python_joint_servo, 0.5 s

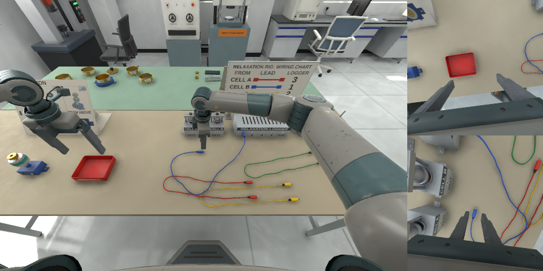R joints 77 15 -90 91 -103 87 -20, 596 5 900, 0 0 -100, -99 -10 0, 36. L joints -33 117 17 121 101 -63 40, 464 450 1026, 0 0 -100, 0 -100 0, 128. Torso joints 767. Base. Head 0 49. Camera 134 3 1489, 66 0 -75, 0 -100 0
right.servo_j([1.342, 0.253, -1.568, 1.582, -1.796, 1.520, -0.341])
right.gripper.move(0.036)
left.servo_j([-0.576, 2.037, 0.300, 2.110, 1.761, -1.103, 0.698])
left.gripper.move(0.128)
torso.move(0.767)
base.move(0.000, 0.000, 0.000)
head.move(0.000, 0.850)

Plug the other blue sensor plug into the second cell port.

right.servo_j([1.335, 0.224, -1.559, 1.566, -1.800, 1.524, -0.227])
